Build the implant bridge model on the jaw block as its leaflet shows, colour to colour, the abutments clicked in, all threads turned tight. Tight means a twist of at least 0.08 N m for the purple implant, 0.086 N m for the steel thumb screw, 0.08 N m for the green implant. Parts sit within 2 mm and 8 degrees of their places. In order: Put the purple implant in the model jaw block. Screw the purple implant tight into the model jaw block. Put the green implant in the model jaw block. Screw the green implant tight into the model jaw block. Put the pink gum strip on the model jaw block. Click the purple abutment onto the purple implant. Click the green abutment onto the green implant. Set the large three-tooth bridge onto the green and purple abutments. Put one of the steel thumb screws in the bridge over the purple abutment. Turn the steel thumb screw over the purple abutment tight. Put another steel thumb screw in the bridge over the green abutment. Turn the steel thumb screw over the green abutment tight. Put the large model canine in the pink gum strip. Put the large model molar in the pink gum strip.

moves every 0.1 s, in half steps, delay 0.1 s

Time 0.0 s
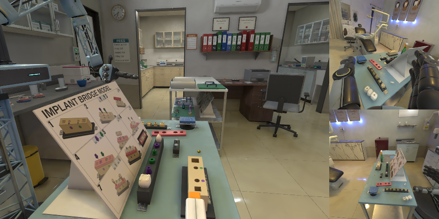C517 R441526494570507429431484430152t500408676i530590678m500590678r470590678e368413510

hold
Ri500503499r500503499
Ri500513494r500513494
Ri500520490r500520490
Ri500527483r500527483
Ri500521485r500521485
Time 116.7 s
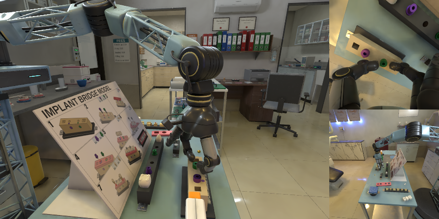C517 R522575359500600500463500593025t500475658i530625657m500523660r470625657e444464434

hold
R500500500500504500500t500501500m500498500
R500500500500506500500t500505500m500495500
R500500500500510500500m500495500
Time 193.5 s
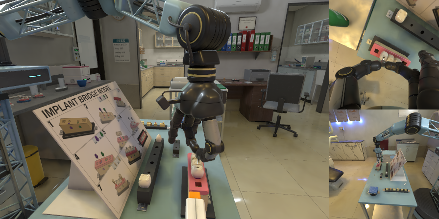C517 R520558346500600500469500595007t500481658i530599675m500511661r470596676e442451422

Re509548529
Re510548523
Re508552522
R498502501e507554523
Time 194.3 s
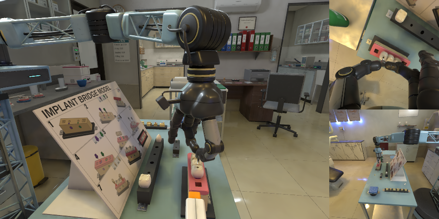C517 R520558346500600499469501595007t500481658i530599675m500511660r470596676e445473433

Re503558503
Re503540500
Re502530499
Re502530499
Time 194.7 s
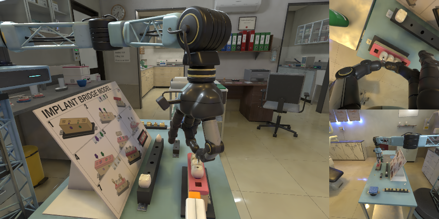C517 R520558346500600500469500595007t500481658i530599675m500511660r470596676e445480434

Re503532500
Re501532502
hold
hold
R500498500502500499500
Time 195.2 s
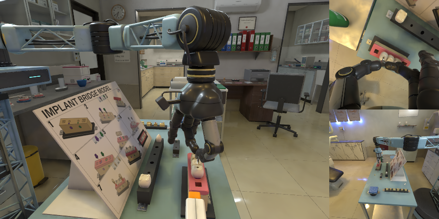C517 R520559346500600499469501595007t500481658i530599675m500511660r470596676e445484434

R498502501
R500508500
R501510502
R500510500
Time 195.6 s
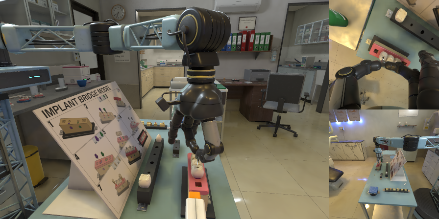C517 R520559346500600500469500595007t500481658i530599675m500511660r470596676e445484434

R500510500
R500510500
R500510500
R500510500
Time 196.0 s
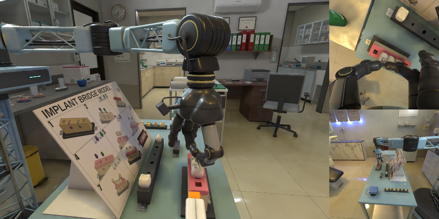C517 R520561346500600500469500595007t500481658i530599675m500511660r470596676e445485434

R498512501
R497512500
R499510498
R500500500
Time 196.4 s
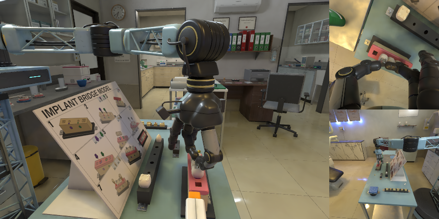C517 R520564347500600500469500595007t500481658i530599675m500511660r470596676e445486434

hold
hold
hold
hold
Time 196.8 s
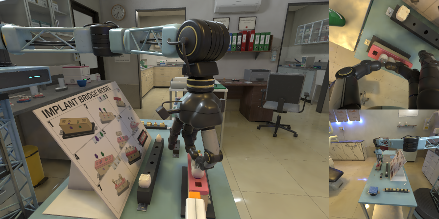C517 R520564347500600500469500595007t500481658i530599675m500511660r470596676e445486434

hold
hold
R499498498
R500498497
hold
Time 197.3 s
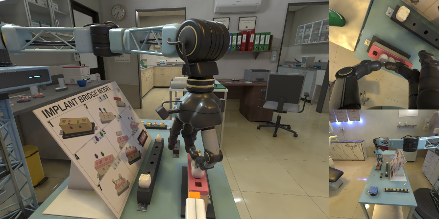C517 R520563346500600500469500595007t500481658i530599675m500512660r470596676e445486434

hold
R499502498
R499504498
R500506500
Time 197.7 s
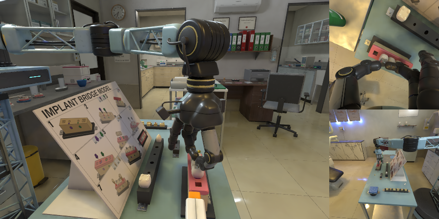C517 R520564346500600500469500595007t500481658i530599675m500512660r470596676e445486434

R500506500
R500506500
R500506500
R500500500
hold
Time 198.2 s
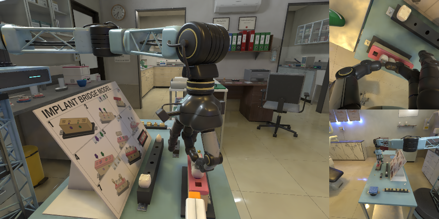C517 R520565346500600500469500595007t500481658i530599675m500512660r470596676e445486434

hold
hold
hold
hold
R500502500500516500500
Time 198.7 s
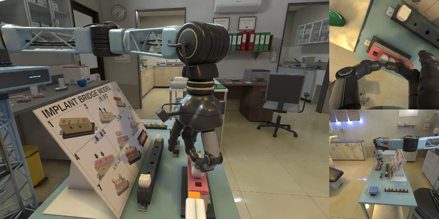C517 R520565346500600500469500595007t500481658i530599675m500512660r470596676e445486434

R501504502500534500500t500504498m500494497r500499500
R503504500500552500500e502502496
R503504500500566500500
R503504500500574500500i500501499m500495498r500502500
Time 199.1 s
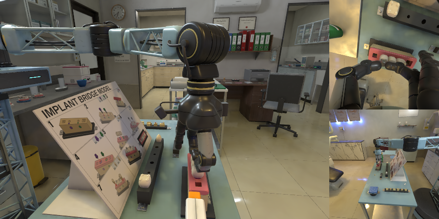C517 R520565346500600500497500600007t500481658i530599675m500512660r470594676e445486434

R503504500500576500500t500503498r500503499
R503504500500574500500r500503499
R502504499502574499500r500503498
R502502499502574499500
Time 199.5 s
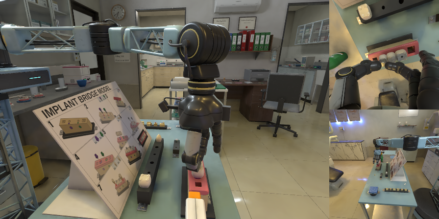C517 R521565346500600499550500587007t500481658i530600674m500512660r470598675e445484434

R502502499501574502500r500503499
R502502499501574502500i500501499r500502499e503530497
R500502497500574500500r500502499
R500504497500574500500
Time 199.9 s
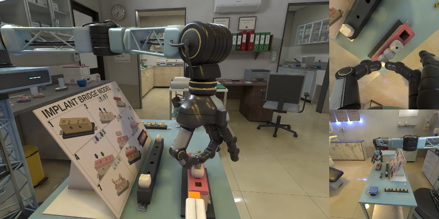C517 R521565346500600500588500547007t500481657i530600674m500512660r470601673e445485433

R500504497502574499500
R500504497500574500500
R500504497500574500500
R500504497500574500500
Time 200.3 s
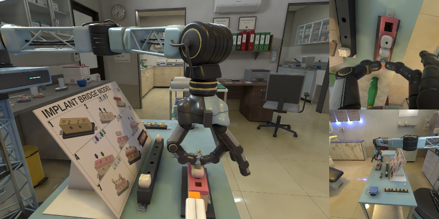C517 R521565346500600500600500493007t500481657i530601673m500512660r470602673e445485432

R497504497500574500500t500503499i500501499
R497504497500572500500
R497504497500572500500
R497504497500574500500
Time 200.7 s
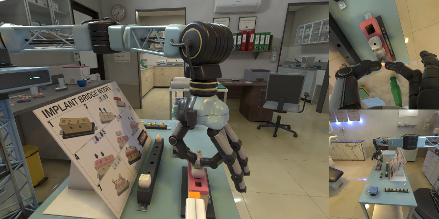C517 R521565345500600500581500442007t500481657i530602672m500512660r470602673e445483432

R497504497500574500500
R496504498500574500500
R496504498500574500500
R496504498500574500500
